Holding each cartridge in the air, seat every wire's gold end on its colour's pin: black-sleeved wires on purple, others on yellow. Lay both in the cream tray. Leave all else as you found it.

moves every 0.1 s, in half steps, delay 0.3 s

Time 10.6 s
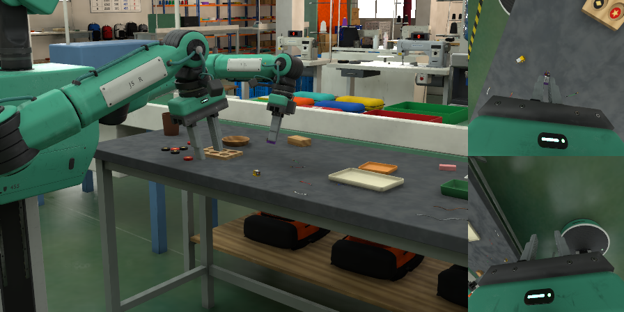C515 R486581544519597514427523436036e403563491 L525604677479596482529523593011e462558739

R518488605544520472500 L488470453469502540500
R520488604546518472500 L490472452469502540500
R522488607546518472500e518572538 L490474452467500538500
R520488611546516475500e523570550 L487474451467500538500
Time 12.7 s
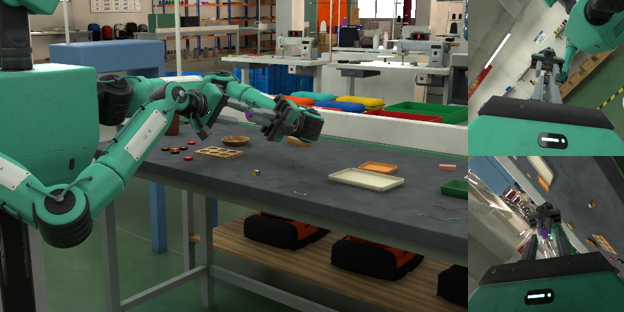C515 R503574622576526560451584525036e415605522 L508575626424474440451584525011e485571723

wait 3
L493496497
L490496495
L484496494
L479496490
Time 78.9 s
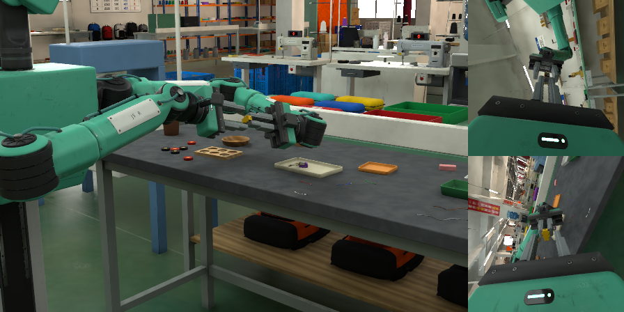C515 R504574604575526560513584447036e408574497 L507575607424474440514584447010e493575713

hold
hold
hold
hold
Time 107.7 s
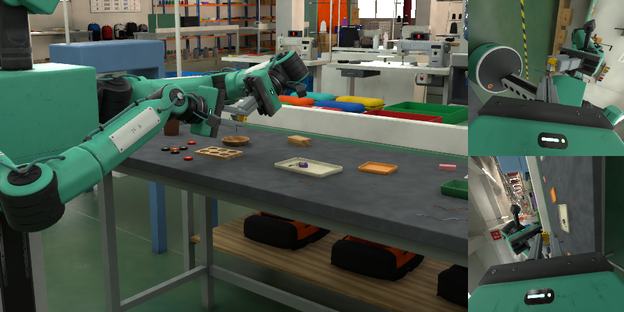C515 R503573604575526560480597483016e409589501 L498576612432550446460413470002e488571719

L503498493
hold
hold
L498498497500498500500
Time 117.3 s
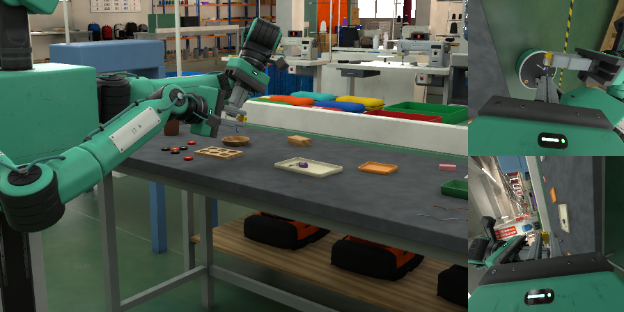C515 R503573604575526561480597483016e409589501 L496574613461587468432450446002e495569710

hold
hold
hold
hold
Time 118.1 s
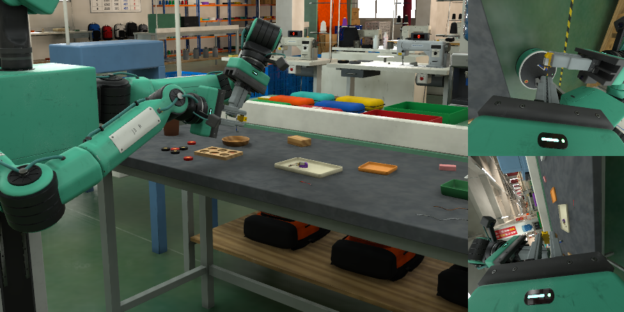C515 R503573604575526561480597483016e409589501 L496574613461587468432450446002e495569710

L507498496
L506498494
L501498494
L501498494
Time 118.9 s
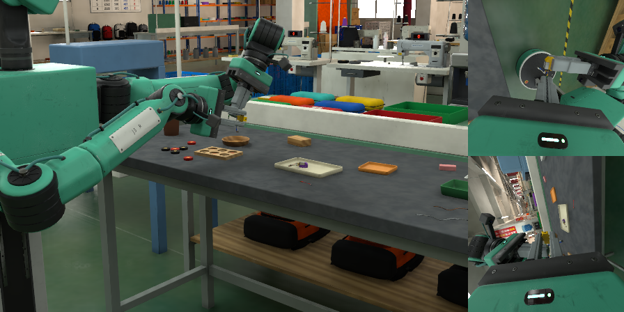C515 R503573604575526561480597483016e409589501 L498574612461587468432450446002e496569708

L503498491
hold
hold
hold
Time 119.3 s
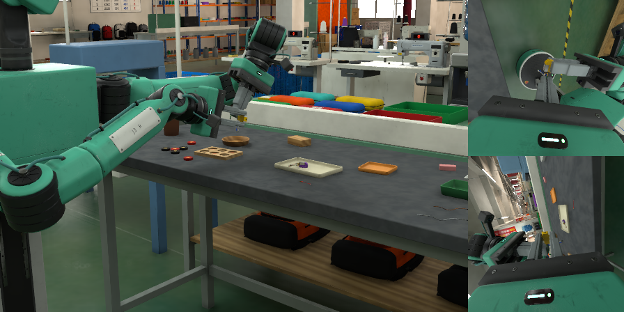C515 R504574604575526560480596483016e409589501 L499574611461587468432450446002e497569707

hold
hold
hold
hold
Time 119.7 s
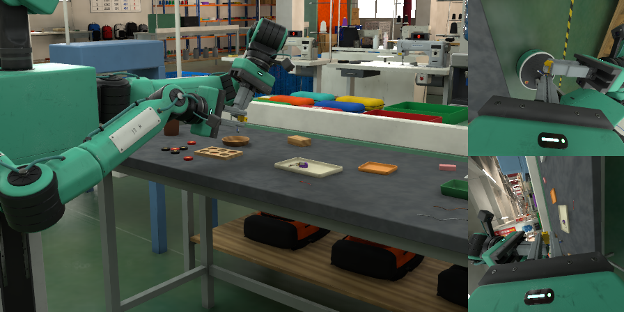C515 R504574604576526560480596483016e409589501 L499574610461587469432450446002e498570706

hold
hold
hold
L497498499
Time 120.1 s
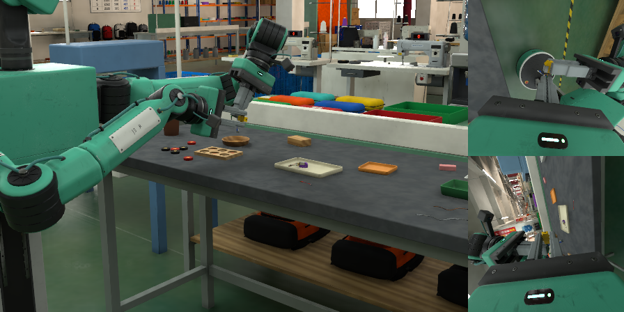C515 R504574604576526560480596483016e409589501 L499574610461587469432450446002e498570706

L496498501499500498510
L496498501500500500507
hold
hold
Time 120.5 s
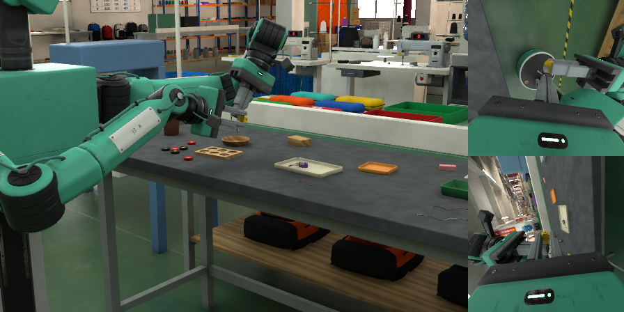C515 R504574604576526560480596483016e409589501 L499574610461587469432450446002e497570706

hold
hold
L498494501
L499482510
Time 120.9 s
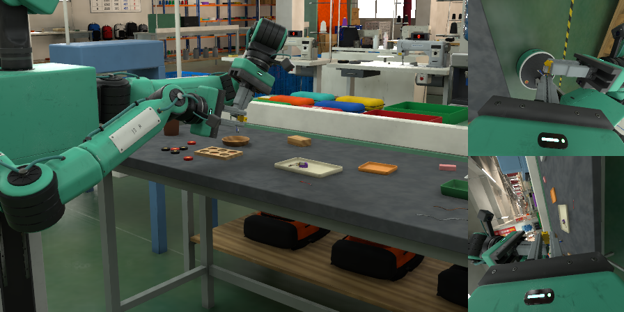C515 R503574604575526560480596483016e409589501 L499574611461587469432450446002e497570706

L505470523498504497500
L526466543492522488500
L546472556487542480513
L557500551483558470500
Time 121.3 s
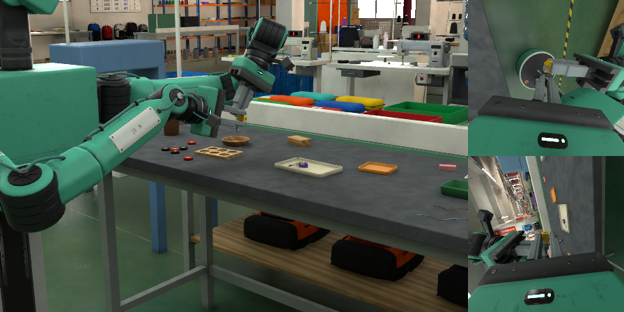C515 R503573604575526561480597483016e409589501 L499573611461587469432450446007e497569707

L560532540482572464500
L556546531483580463500
L550546522484580465500
L545546518487580465500
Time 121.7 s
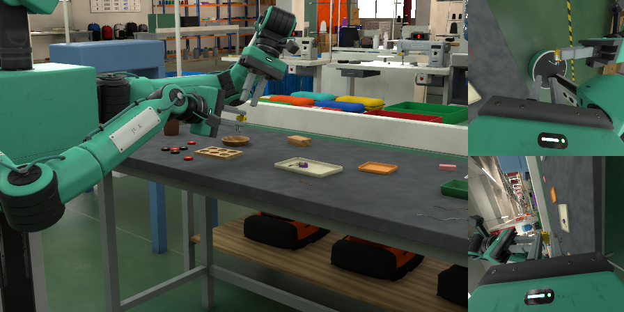C515 R503573604575526561480597483016e409589501 L508569622465589471414457473020e496569709

L541546516489582469500
L540546514490584471500e499504503
L540546514491584472500
L539546515494584473500
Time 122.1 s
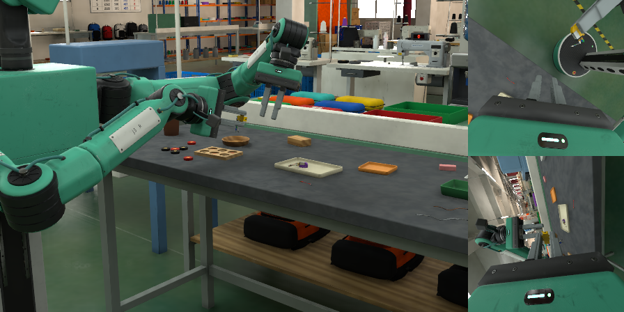C515 R503573604575526561480597483016e409589501 L521579627474594479408482534020e495571710

L540548514495586474500
L540550514498586475500
L539554513500586478500
L539562513501586480500
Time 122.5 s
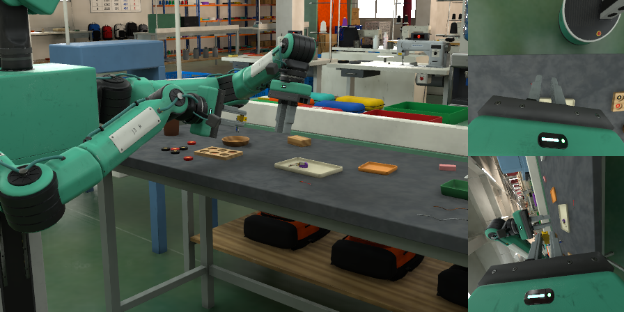C515 R503573604575526561480597483016e409589501 L529589631482597486439500579020e494572711

L538570514504584481500
L529572512506574484500
L519572507505560490500
L509556503504534495500
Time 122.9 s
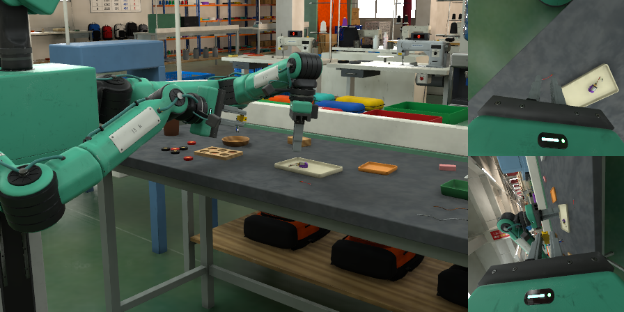C515 R503573604575526561480597483016e409589501 L540603634493600494510506599020e494574711

L501536502
L497516499
L497502499499500498500
hold
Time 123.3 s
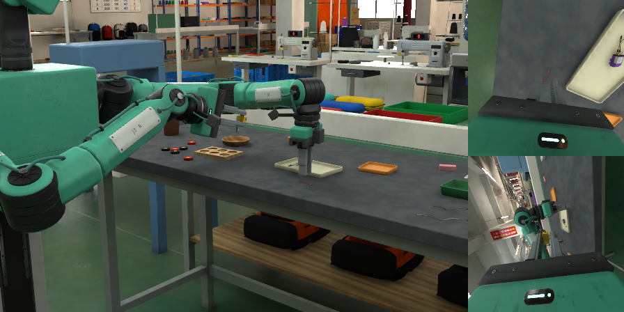C515 R503573604575526561480597483016e409589501 L545619636499600500551501586020e494576712

hold
L496500501500504500500
L496508501500512500500
L497512502500514500500
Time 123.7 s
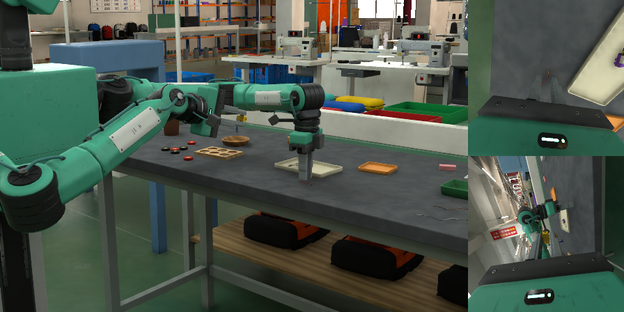C515 R503573604575526561480597483016e409589501 L545621636500600500552500585020e493577712

L497510502500510500500
L497506502500506500500
L497504499
L497504499502502499481
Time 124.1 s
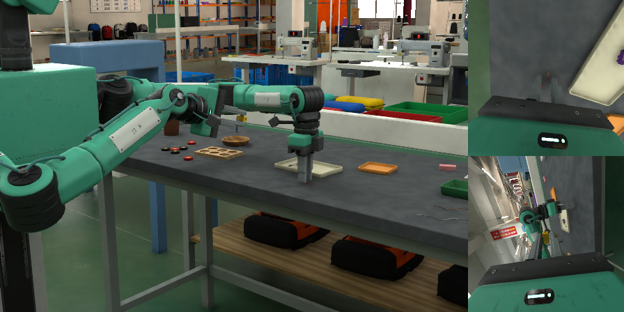C515 R503573604575526561480597483016e409589501 L545623636500600500558500582020e493577712

hold
L497502499
hold
hold
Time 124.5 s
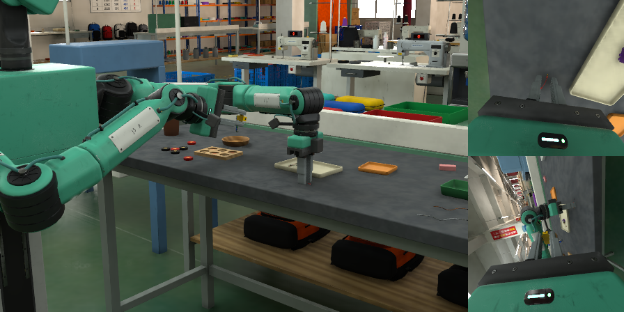C515 R503573604575526561480597483016e409589501 L545624636500600500560500580020e493577712

hold
hold
hold
hold
L497484499
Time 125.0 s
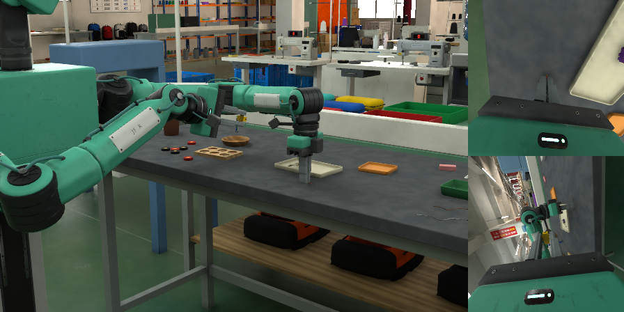C515 R503573604575526561480597483016e409589501 L545624636500600500560500580002e493577712

L497462499498494501500
L489434498494470509500
L479416497490444518500
L472418497489430524500
L465428494491422530500
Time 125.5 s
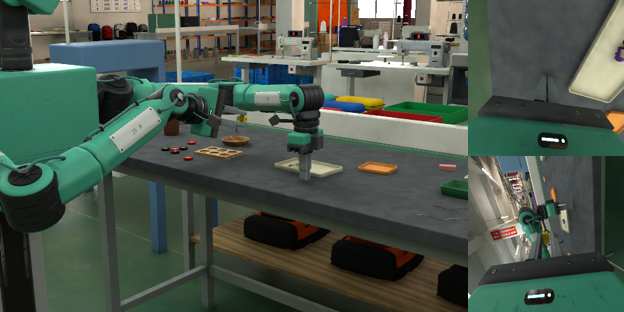C515 R504574604575526561480597483016e409589501 L545620636500600500559500581002e493576712

L461440495493420533500
L461446495497422535500
L460448493502424539500
L460452493506426542500
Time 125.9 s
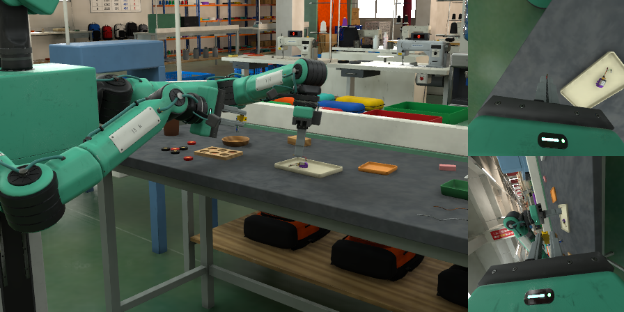C515 R503573604575526561480597483016e409589501 L539604635485598488511513598002e493574713

L460456493508426545500
L458456494509428547500
L458456494514430548500
L457456492517434551500
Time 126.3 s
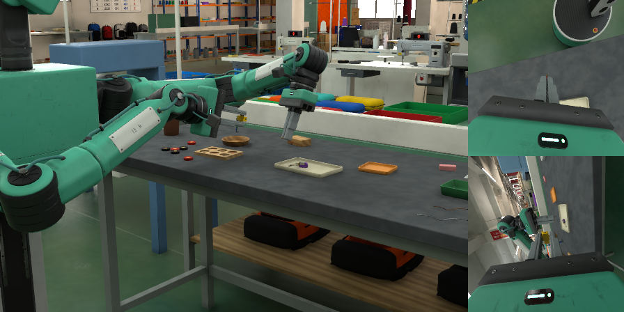C515 R503573604575526561480597483016e409589501 L531593634469592475451507587002e492573714

L456458491519436555500
L455458489523438557500
L450458485527442559500
L446458480528446561500
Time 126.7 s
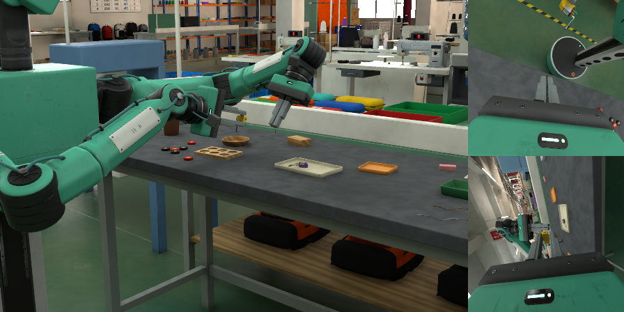C515 R503573604575526561480597483016e409589501 L523585633455582464419479554002e489571718

L441462472530448561500
L436468461530454561500
L443488449524466549500
L453508442516478532500
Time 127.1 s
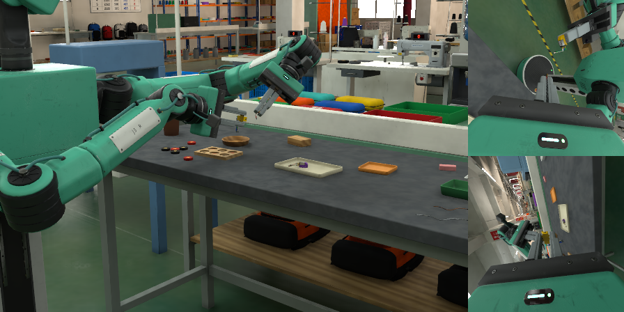C515 R503573604575526561480597483016e409589501 L513576630442567453422437507002e486569721

L467516450508490516500
L481514467503496505500
L490506485
L495500496
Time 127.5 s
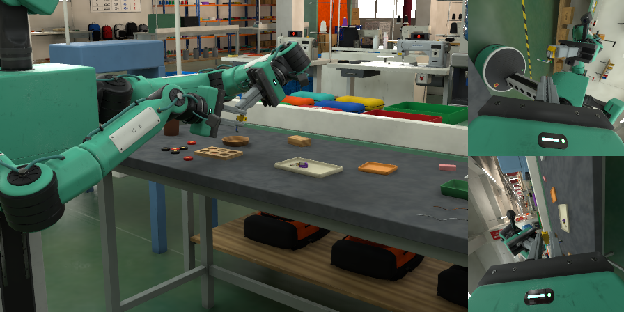C515 R503573604575526561480597483016e409589501 L501572620433552446456415473002e486569722

hold
hold
hold
hold
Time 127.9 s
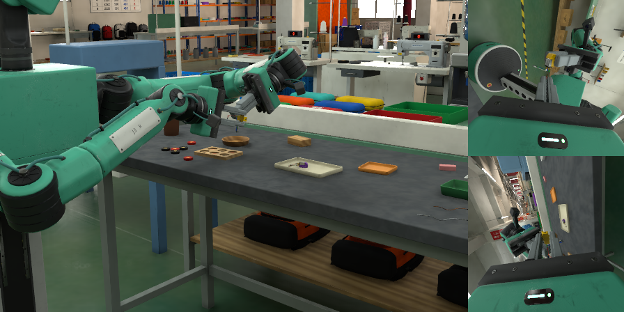C515 R503573604575526561480597483016e409589501 L497574614433550445461413469002e487570720

hold
hold
hold
hold
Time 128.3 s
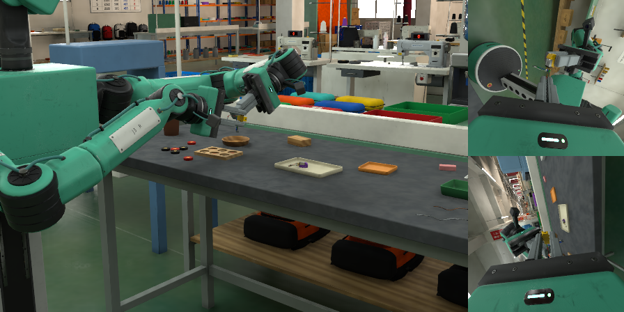C515 R503573604575526561480597483016e409589501 L498574614433550445461413469002e487570720

hold
hold
hold
hold
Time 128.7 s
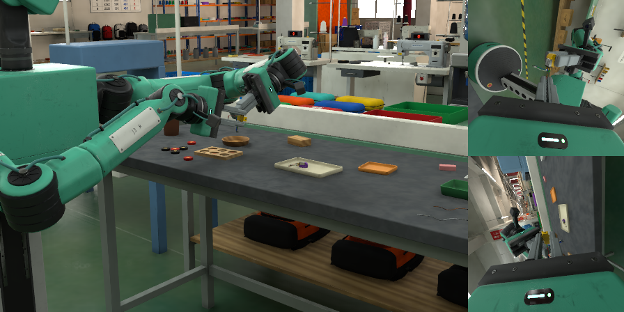C515 R503573604575526561480597483016e409589501 L497574614433550445461413469002e487570720

hold
hold
hold
hold
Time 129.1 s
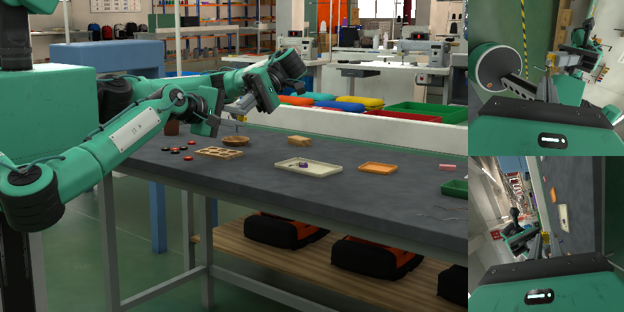C515 R503573604575526561480597483016e409589501 L497574614433550445461413469002e487570720

hold
L499498496
L502498492
L502498492
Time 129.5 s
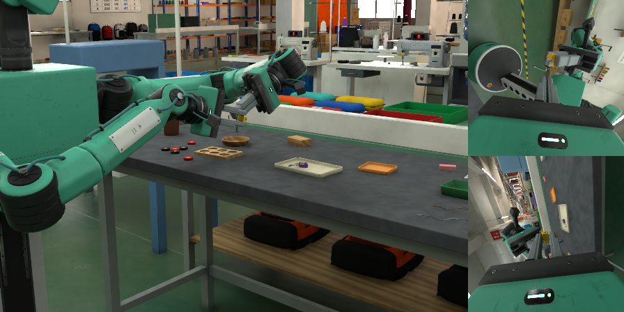C515 R503573604575526561480597483016e409589501 L497574614433550445461413469002e487570720

L501498494
L499498496
L499498496
L503498493
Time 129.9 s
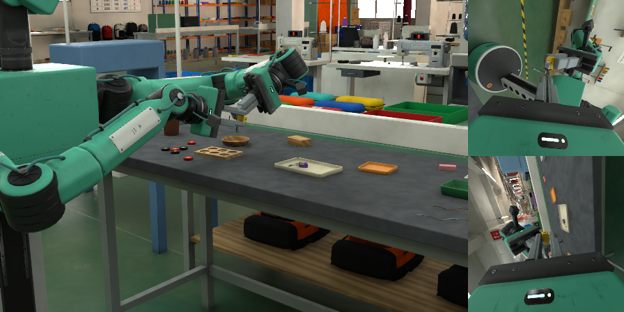C515 R503574604575526561480597483016e409589501 L498574613433550445461413469002e488571719

L505498492
L503498491e511498491
L502498492
L501496494
